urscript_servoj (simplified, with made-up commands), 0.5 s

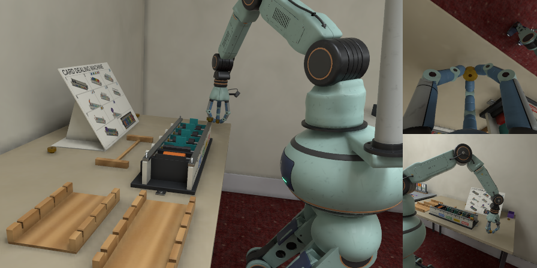R joints 56 49 87 10 40 -155, 290 -479 54, 0 -1 -100, -3 100 -1, 20, tips 0 -18 145, 16 9 145, -15 8 145. Torso joints 267. Base. Camera 222 853 368, 10 -96 -28, -99 -12 7
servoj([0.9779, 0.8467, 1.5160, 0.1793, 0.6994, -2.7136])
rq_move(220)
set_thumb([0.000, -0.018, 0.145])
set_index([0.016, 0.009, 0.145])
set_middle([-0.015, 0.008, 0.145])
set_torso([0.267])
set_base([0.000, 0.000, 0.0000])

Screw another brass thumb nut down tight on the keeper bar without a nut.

servoj([0.8023, 0.7053, 1.6145, 0.1404, 0.7231, -2.6602])
rq_move(248)
set_thumb([0.000, -0.005, 0.139])
set_index([-0.003, -0.002, 0.134])
set_middle([0.002, 0.001, 0.136])
